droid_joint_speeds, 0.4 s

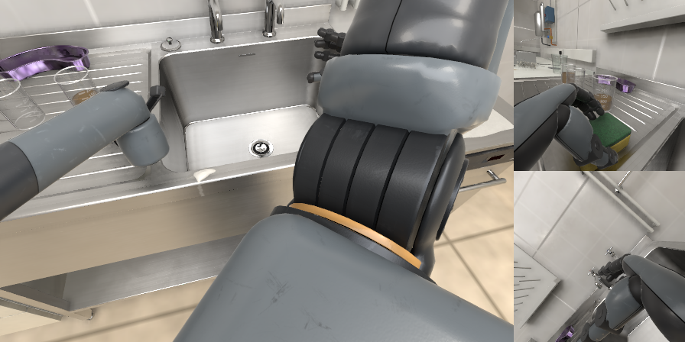R joints 163 73 86 128 -72 -108 -72, 231 -508 192, 96 29 2, 29 -95 7, 96, tips 17 -13 122, 29 106 124, 6 107 125, -18 107 121. L joints 93 -3 -85 59 -159 64 -37, 603 -309 35, 48 -58 -65, -87 -41 -27, 58, tips 17 -5 124, 26 -79 125, 6 -80 125, -15 -78 121. Torso joints 599. Camera 89 -63 451, 32 -51 -80, -85 -52 0

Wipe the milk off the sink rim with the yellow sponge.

[0.00, 0.00, 0.00, 0.00, 0.00, 0.00, 0.00, 0.00, 0.000, 0.000, 0.000, 0.000, 0.000, 0.000, 0.000, 0.000, 0.000, 0.000, 0.000, 0.000, 0.00, 0.00, 0.00, 0.00, 0.00, 0.00, 0.00, 0.54, 0.002, 0.000, 0.000, 0.000, -0.005, 0.000, 0.000, -0.007, -0.001, 0.000, 0.006, 0.000, 0.000]
